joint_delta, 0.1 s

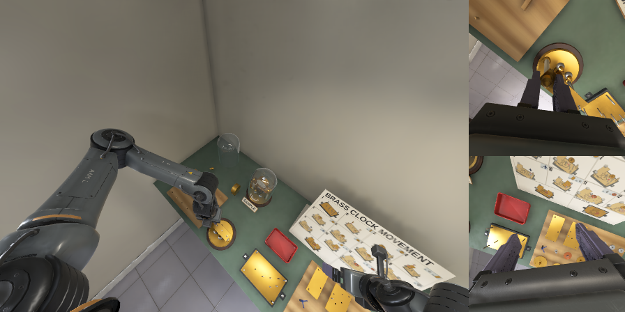R joints 90 62 -102 129 -69 -19 -46, 404 -248 261, 24 9 -97, 35 -94 0, 94. L joints 74 50 -109 122 -68 -25 3, 322 225 135, 1 0 -100, 41 -91 0, 25. Torso joints 656. Base. Camera 221 40 880, 49 32 -81, 55 -84 0

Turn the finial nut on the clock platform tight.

L500501500499501502499506
